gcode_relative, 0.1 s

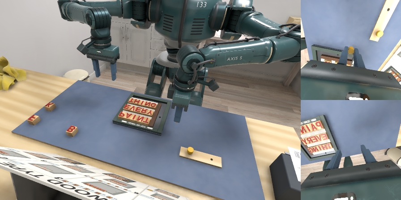R 393 -246 919, 0 -1 -100, 0 -100 1, 60. L 474 67 866, 0 0 -100, 100 1 0, 18. Base. Camera 894 75 1248, -76 -20 -61, -29 96 5

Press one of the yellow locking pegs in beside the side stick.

T1 G91 G1 X-1.6 Y-10.4 Z2.9
T2 G91 G1 X-8.5 Y-13.2 Z-2.8 A0.0 B0.0 C0.0 S9.1
